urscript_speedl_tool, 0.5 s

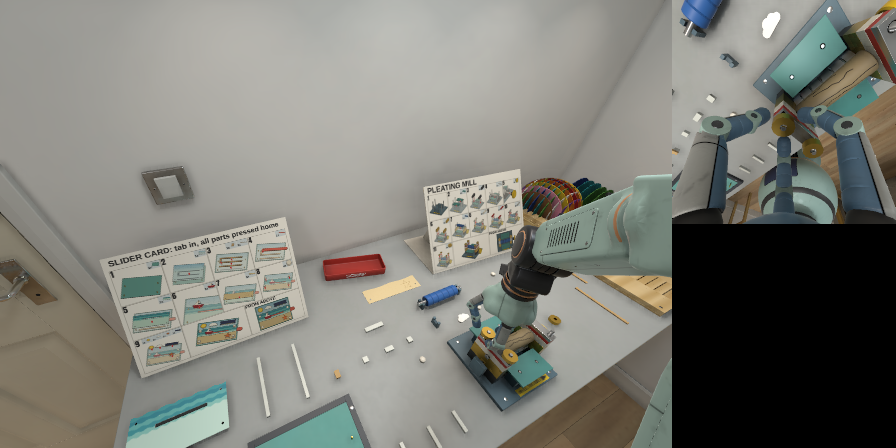R 348 542 314, 0 100 1, 61 0 -79, 37, tips 0 -27 147, 23 13 147, -22 13 146. Base. Camera 668, 0 60 80, 100 0 0

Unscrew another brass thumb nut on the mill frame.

speedl(in_tool([0.000, 0.000, 0.000, 0.00, 0.00, -0.02]), a=5)
rq_move(214)
set_thumb([0.000, 0.013, 0.000])
set_index([-0.015, -0.008, -0.001])
set_middle([0.012, -0.007, 0.002])
set_base([0.000, 0.000, 0.000])
